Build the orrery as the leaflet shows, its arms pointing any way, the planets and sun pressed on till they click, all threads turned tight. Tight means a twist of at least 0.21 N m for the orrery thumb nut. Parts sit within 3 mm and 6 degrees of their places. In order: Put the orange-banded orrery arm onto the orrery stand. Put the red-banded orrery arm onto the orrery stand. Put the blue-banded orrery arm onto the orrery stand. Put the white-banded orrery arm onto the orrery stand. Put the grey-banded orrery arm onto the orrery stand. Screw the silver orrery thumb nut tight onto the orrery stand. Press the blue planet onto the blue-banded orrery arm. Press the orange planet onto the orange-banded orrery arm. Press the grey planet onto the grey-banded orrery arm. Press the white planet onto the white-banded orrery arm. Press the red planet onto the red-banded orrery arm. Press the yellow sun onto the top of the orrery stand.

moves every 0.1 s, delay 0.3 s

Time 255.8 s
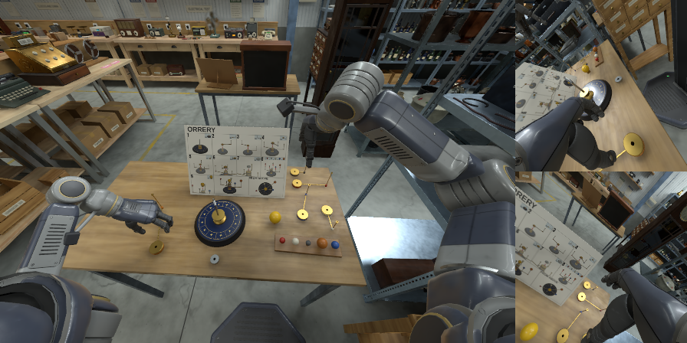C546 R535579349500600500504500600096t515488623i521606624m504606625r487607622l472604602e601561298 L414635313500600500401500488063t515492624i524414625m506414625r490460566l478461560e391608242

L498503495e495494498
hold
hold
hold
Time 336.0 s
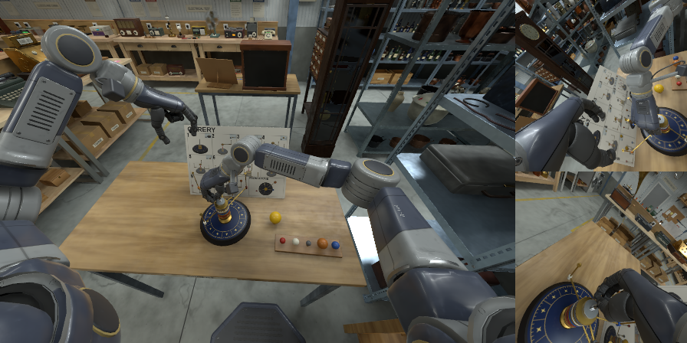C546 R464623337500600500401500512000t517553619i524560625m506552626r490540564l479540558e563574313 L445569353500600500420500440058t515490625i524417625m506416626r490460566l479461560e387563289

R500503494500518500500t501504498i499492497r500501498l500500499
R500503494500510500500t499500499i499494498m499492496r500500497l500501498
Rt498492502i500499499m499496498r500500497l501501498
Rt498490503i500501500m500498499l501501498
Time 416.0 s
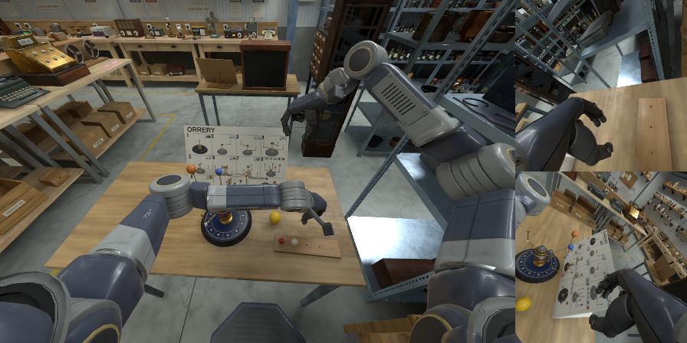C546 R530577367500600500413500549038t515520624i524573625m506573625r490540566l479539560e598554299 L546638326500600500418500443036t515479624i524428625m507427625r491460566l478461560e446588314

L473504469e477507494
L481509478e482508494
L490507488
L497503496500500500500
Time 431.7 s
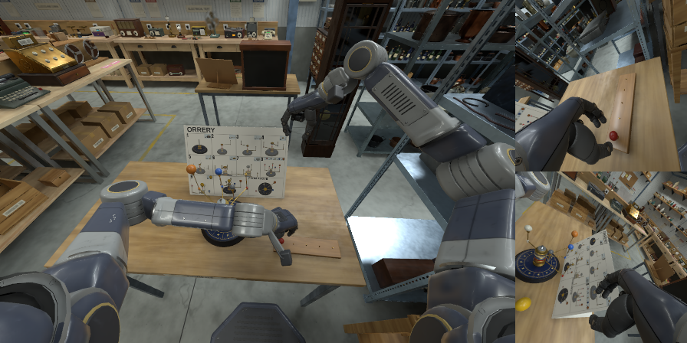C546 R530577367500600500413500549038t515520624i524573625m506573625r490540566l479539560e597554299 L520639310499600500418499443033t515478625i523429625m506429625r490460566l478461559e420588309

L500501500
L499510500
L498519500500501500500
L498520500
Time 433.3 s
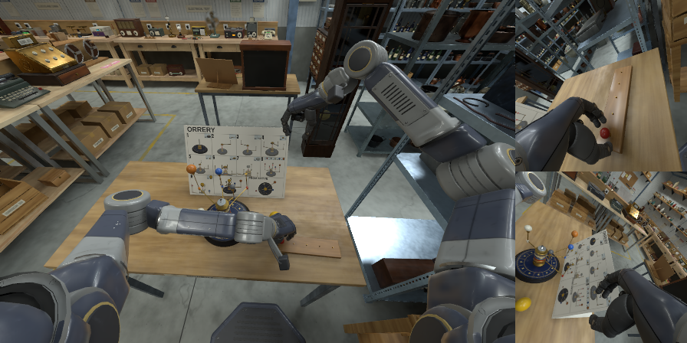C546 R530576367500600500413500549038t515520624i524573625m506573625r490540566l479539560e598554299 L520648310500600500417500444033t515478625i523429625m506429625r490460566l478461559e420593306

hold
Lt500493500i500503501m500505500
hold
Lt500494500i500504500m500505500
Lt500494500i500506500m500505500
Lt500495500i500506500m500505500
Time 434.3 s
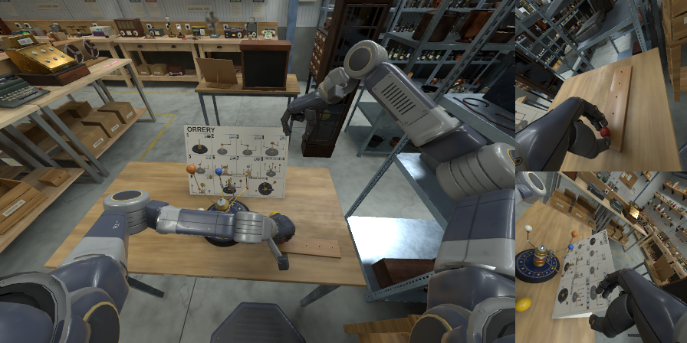C546 R530576367500600500413500549038t515520624i524573625m506573625r490540566l479539560e598554299 L520648310500600500417500444016t515468625i523437626m506437626r490460566l478461559e419593306

Lr500500497
Lt501491498i499505499m500504499l501500497
L500498499r500500497
L500496499r500500497l500500498
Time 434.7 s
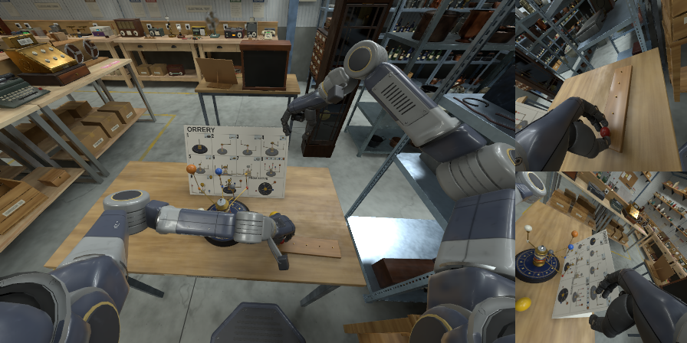C546 R530576367500600500413500549038t515520624i524573625m506573625r490540566l479539560e598554299 L520648310500600500417500444014t515467625i524438625m506438625r490460565l479461558e419593306

L500492499e500495503
L497486502r500499498l500499498e497489505
L494479508501501500500e493483505
L488473518e486477504
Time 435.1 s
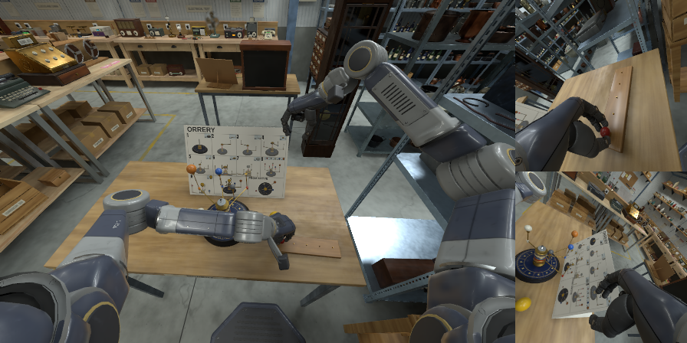C546 R530576367500600500413500549038t515520624i524573625m506573625r490540566l479539560e598554299 L520646310500600500417500444013t515467625i524438626m506439626r490460561l479460556e420593306

L481470528500502500500e478471501
L477469535500503500500e475469498
L476469538500503500500
L475469538500503500500
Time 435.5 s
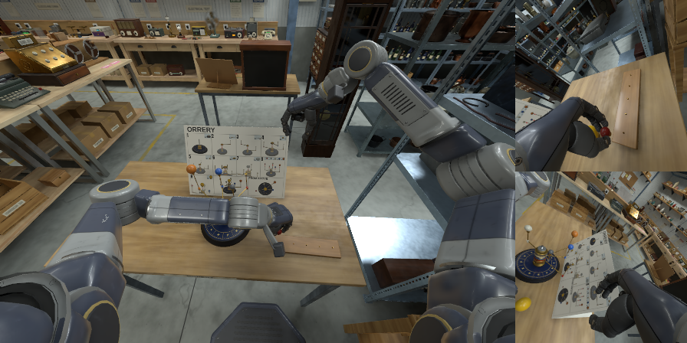C546 R530576367500600500413500549038t515520624i524573625m506573625r490540566l479539560e598554300 L516637316500600501417500445013t515467625i524438626m506439626r490459560l479459554e416586308

L475469538500503500500
L475470537500503500500
L475471538500503500500
L475472538500503500500e495488498
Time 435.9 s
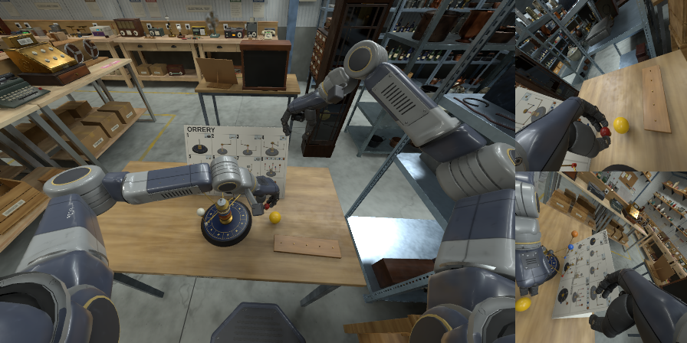C546 R530576367500600500413500549038t515520624i524573625m506573625r490540566l479539560e598554299 L505623333500600501414500448013t515467625i524438626m506439626r490459560l479459554e406573306

L476473537500503500500
L479478533
L484488525500502500500
L490495515
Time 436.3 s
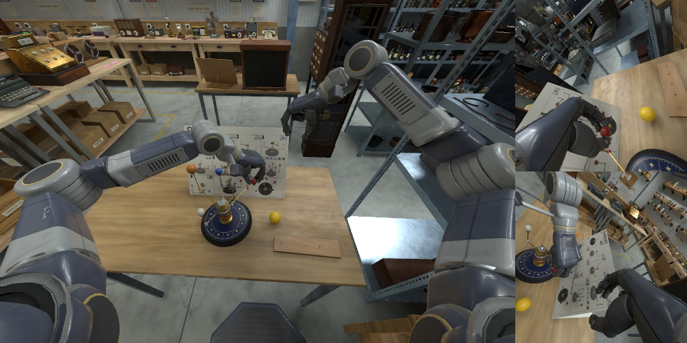C546 R530576367500600500413500549038t515520624i524573625m506573625r490540566l479539560e598554299 L495610351501600500412501452013t515467625i524438626m506439626r490459560l479459554e402567304

L496498505
L499499500
hold
hold
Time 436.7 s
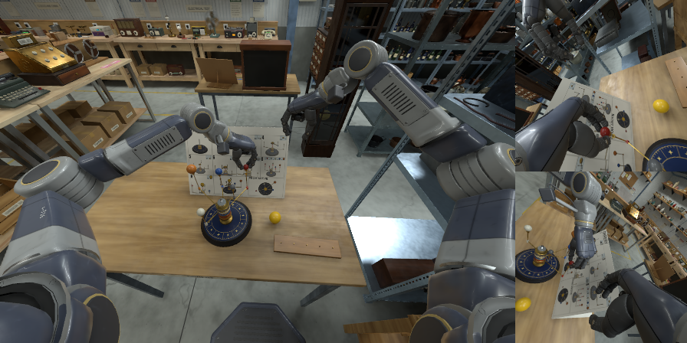C546 R530576366500600500413500549038t515520624i524573625m506573625r490540566l479539560e598554299 L489605361501600500411501454013t515467625i524438626m506439626r490459560l479459554e402566304

L500505499
L500511498
L500511498
L500507499e500501500
L500503499
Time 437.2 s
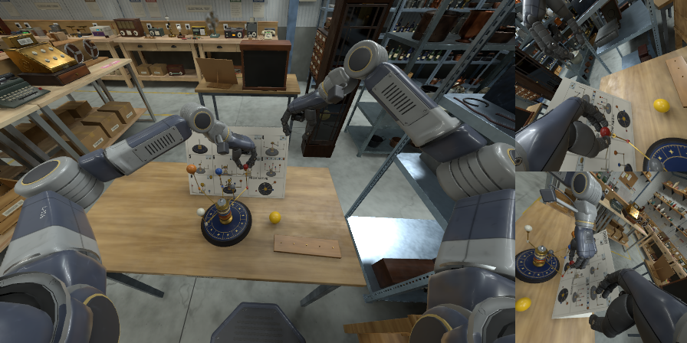C546 R530576366500600500413500549038t515520624i524573625m506573625r490540566l479539560e598554299 L488606361501600500411501454013t515467625i524438626m506439626r490459560l479459554e402567304

hold
hold
hold
hold
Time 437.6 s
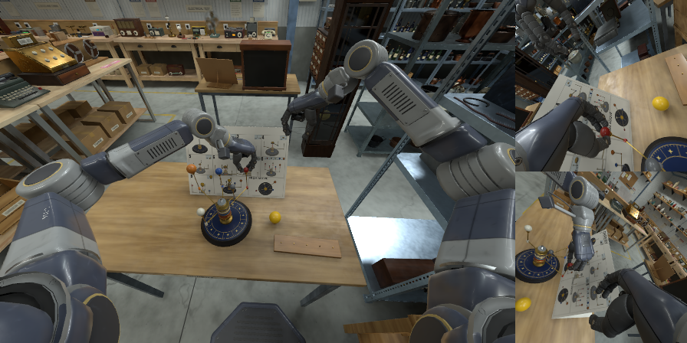C546 R530576367500600500413500549038t515520624i524573625m506573625r490540566l479539560e598554299 L489609361501600500411501454013t515467625i524438626m506439626r490459560l479459554e402567304

L500501498t501494498i500504499m500503499r500499499
Lt500498500i500501500m500501500r500500499
Lt500501500i500499500m500499500r500501500
L500500498t500502500i499498500m500498500r500500501
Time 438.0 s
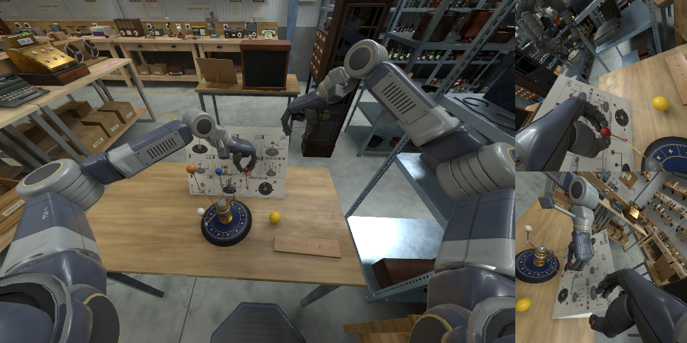C546 R530576367500600500413500549038t515520624i524573625m506573625r490540566l479539560e598554299 L488610361501600500411501454013t515467625i524438626m506439626r490459560l479459554e402567304

L500497498t500503500i500496500m500496500
L500494498t500504500i500495500m500495500
L501491499t500505500m500495500r500500502l500500502
L501490499
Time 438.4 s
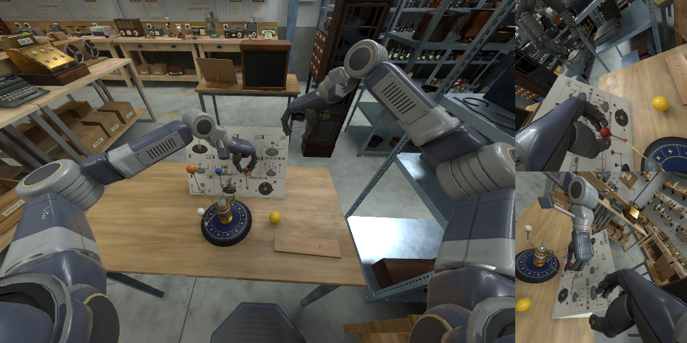C546 R530576367500600500413500549038t515520624i524573625m506573625r490540566l479539560e598554299 L488610360501600500411501454017t515469625i524436626m506438626r490459560l479459554e402568304

Lt500502499r500500502
Lt500500499i500500499r500500502l500500502
L500499499
Lr500500502l500500502
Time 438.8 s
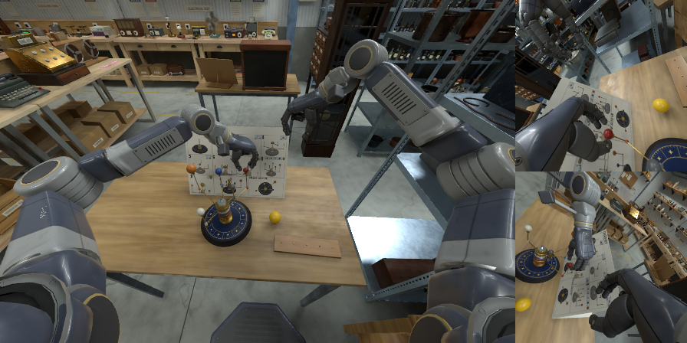C546 R530576366500600500413500549038t515520624i524573625m506573625r490540566l479539560e598554299 L489606360501600500411501454027t515474625i524432626m506432626r490459562l478460556e402566304

Lt500496500i500504500m500505499r500501503l501501503
Lm500506499
Lt500496500i500504500m500506500
Lt500496500i500505500m500505500
Lt500496500m500504500
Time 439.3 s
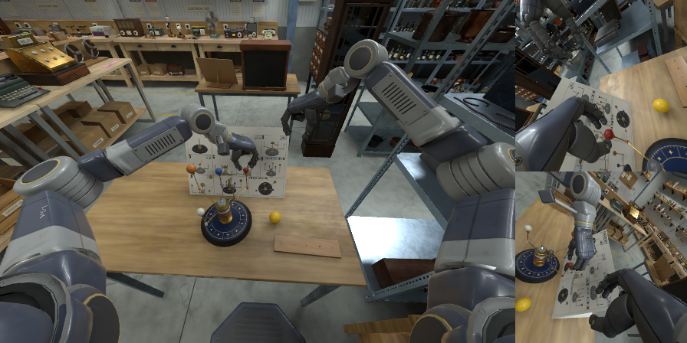C546 R530576366500600500413500549038t515520624i524573625m506573625r490540566l479539560e598554299 L489606360501600500411501454023t515472624i524434625m506434625r490460565l479460559e402566304

Lt500496500i500504500m500505500
Lt500496500i500505500m500505500
Lt500496500i500505500m500505500
Lt500496500i500505500m500505500
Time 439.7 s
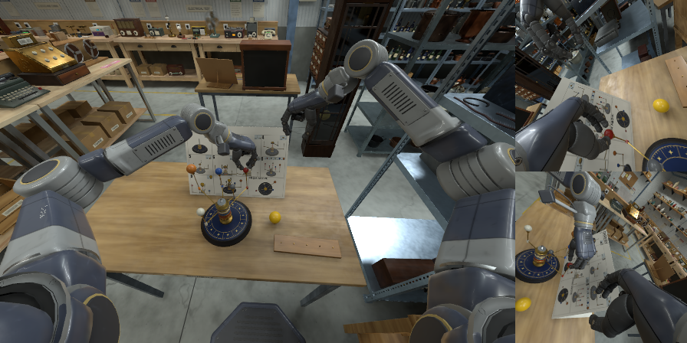C546 R530576366500600500413500549038t515520624i524573625m506573625r490540566l479539560e598554299 L489606360501600500411501454012t515467624i524440625m506441625r490460566l479461560e402566304

Lt500496500i500505500m500505500
Lt500496500i500505500
Lt500496500
L500500498i499501500
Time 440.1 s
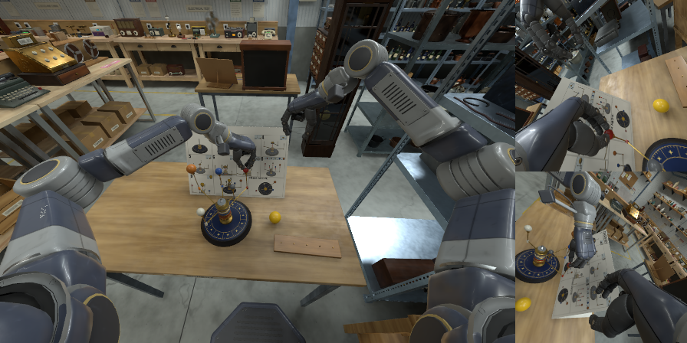C546 R530576366500600500413500549038t515520624i524573625m506573625r490540566l479539560e598554299 L489606360501600500411501454001t515463624i524445625m506447625r490460566l479461560e402566304

L500503498t500494498i499503499m500503499r500500499l500500499
L499506498t501487495i498507497m499506496r500500497l500500497
L499509498t502480492i497511496m499509495
L499512498t502480491m499509495r500500497l501500497
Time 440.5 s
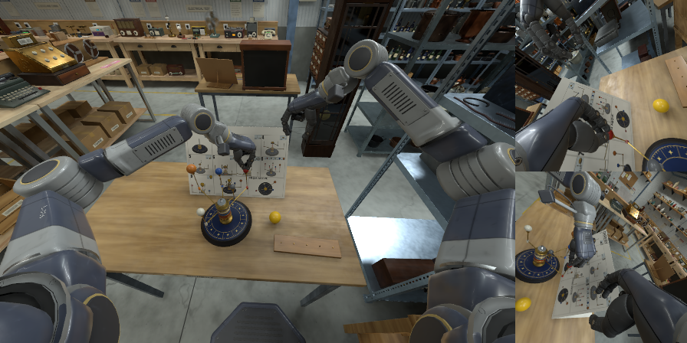C546 R530576366500600500413500549038t515520624i524573625m506573625r490540566l479539560e598554299 L489606360501600500411501454000t515460625i524448626m506449625r490460566l479461560e402566304

L499513499t501486495i498508497m500507498r500500497l501500498
L499514499t501492497i499505498m500504499r500500497l500500498
Lt501495498i499504498m500502500r500499498l500499498
Lm499502500l500499499
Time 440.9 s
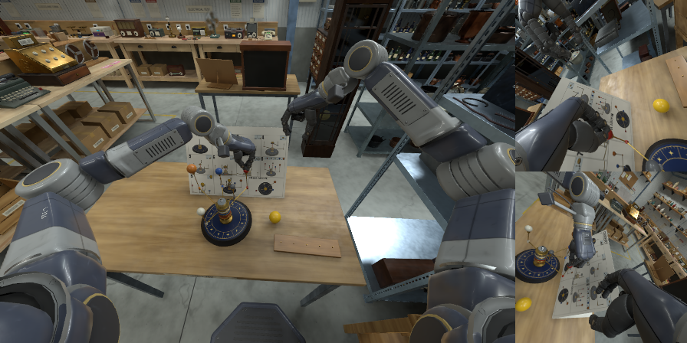C546 R530576367500600500413500549038t515520624i524573625m506573625r490540566l479539560e598554300 L489607361502600501411502454000t515457624i523450626m506452623r490460563l479461557e402567305

hold
hold
L499508498i499502499r499500501l500500501
L499502498t500502500i501494501m501491502r499500502l500500502
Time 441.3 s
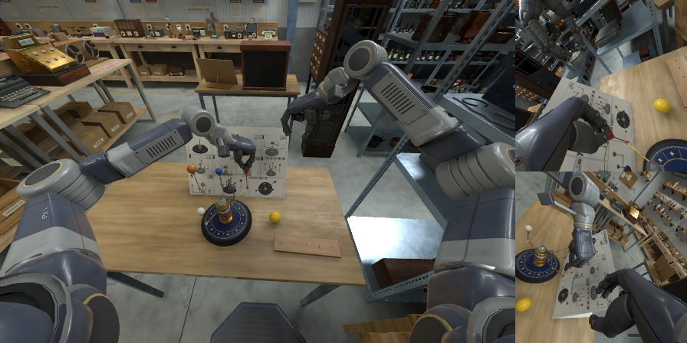C546 R530576367500600500413500549038t515520624i524573625m506573625r490540566l479539560e598554300 L489607361502600501411502454000t515459624i524450625m506454623r491459560l479460555e402568305

L499495498t500519501i502479502m501476503r499499503e500493501
L502489496t499531501i501469501m501465502r500499504l500500502
L516491484t499528500i501474499m500473500r500500502
L530500471500499500500i498484498m499483499r500500502l500500502
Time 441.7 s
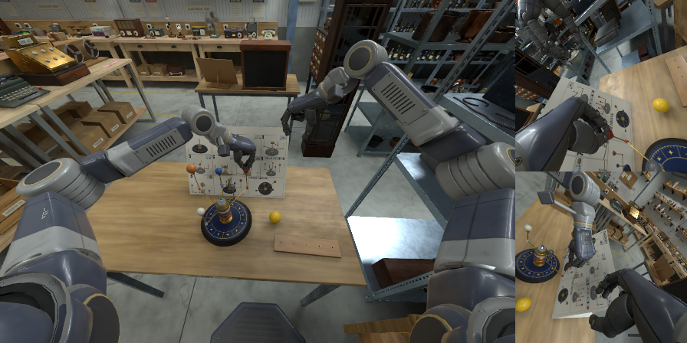C546 R530576367500600500413500549038t515520624i524573625m506573625r490540566l479539560e598554300 L489607360501600500411501454000t516460624i524447625m506451624r490460562l479460556e402567305

L536511466500498501500
L536519466i499497500r500500501l500501501e515499510
L533526466m500499500r500501501
L530530468
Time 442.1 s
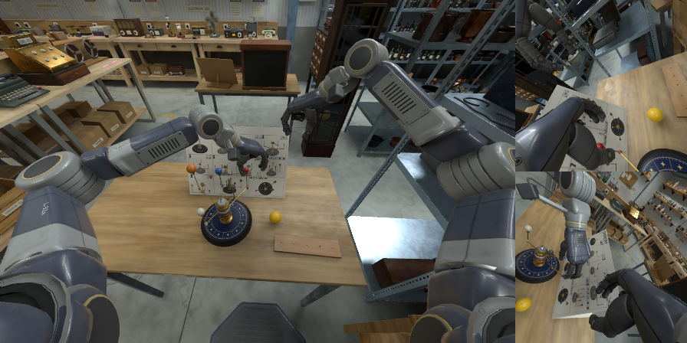C546 R530576366500600500413500549038t515520624i524573625m506573625r490540566l479539560e598554299 L495605354501600500411501454055t514489624i525419625m506419625r490459564l478460558e404564306

L526535470500501499500l501501501
L520538474e515518505
L512535483500501500500
L506527491500501500500
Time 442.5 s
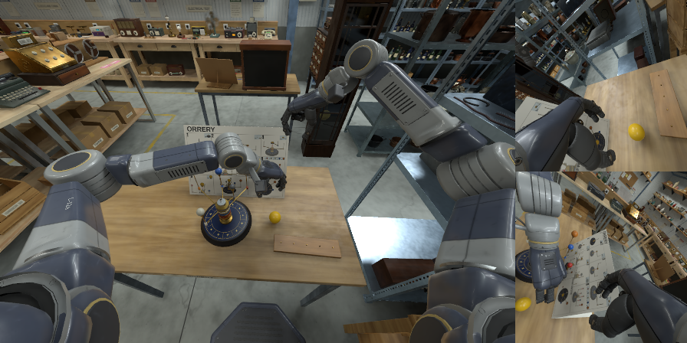C546 R530576367500600500413500549038t515520624i524573625m506573625r490540566l479539560e598554299 L511618338500600500412500453060t514491624i524415625m506416625r490460566l478461559e411566310

L502516496
hold
hold
hold
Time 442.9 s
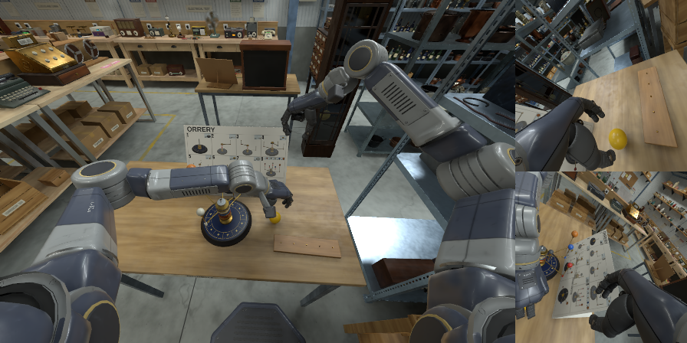C546 R530576367500600500413500549038t515520624i524573625m506573625r490540566l479539560e598554299 L516632332500600500411500454060t514491624i524415625m506416625r490460566l479461560e415574311

L498508500
L497518500
L498524500
L499524499e502512497
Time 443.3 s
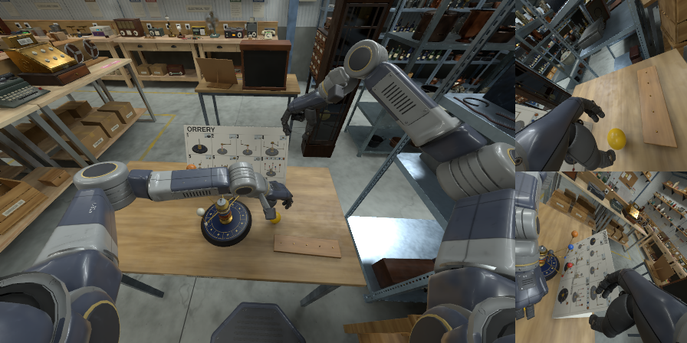C546 R530576367500600500413500549038t515520624i524573625m506573625r490540566l479539560e598554299 L516633332500600500411500454060t514491624i524415625m506416625r490460566l479461560e415575311

L500520498e502509498
L500514499501501500500e502506499
L500507499
hold
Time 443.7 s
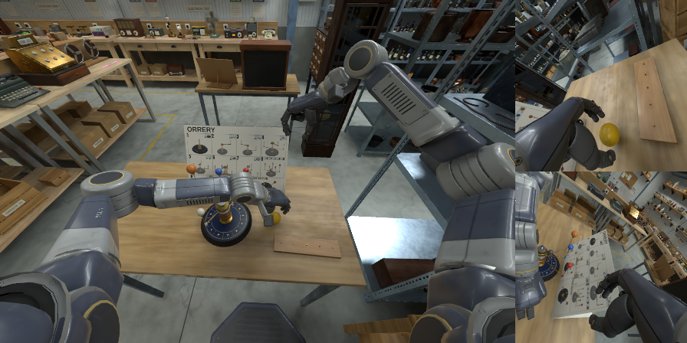C546 R530576367500600500413500549038t515520624i524573625m506573625r490540566l479539560e598554299 L516643332500600500411500454060t514491624i524415625m506416625r490460566l479461560e415580309

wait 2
Lt501494500i500505500m500505500
hold
Li500505500m500505500
Lt500496500i500505500m500505500
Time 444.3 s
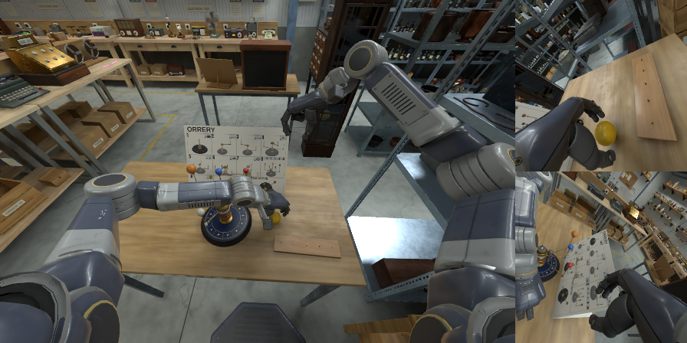C546 R530576367500600500413500549038t515520624i524573625m506573625r490540566l479539560e598554299 L516646332500600501411500455060t514491624i524415625m506416625r490460566l479461560e416582309

Lt500496500i500505500m500505500
Li500505500m500505500
Lt500496500i500505500m500505500
Li500505500m500505500
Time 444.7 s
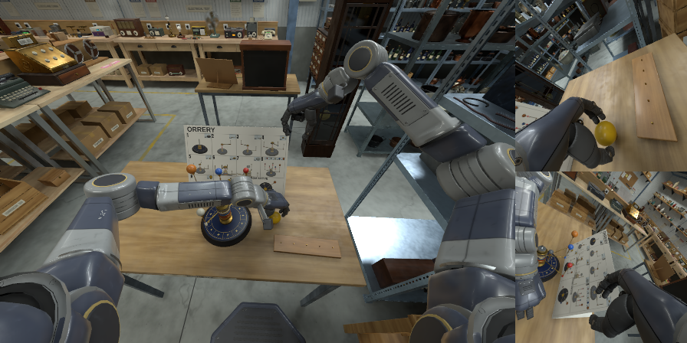C546 R530576367500600500413500549038t515520624i524573625m506573625r490540566l479539560e598554299 L516646332500600501411500455048t515485624i524421625m506422625r490460566l479461560e416582309

Lt500501500i500501500m500501500
Lt501487498i499506499m500505498r500500499l500500499
Lt502473494i499512497m500511496r500500497l501500497
Lt503464488i498517495m500516494
L500493499t503466489r500500497l501499497
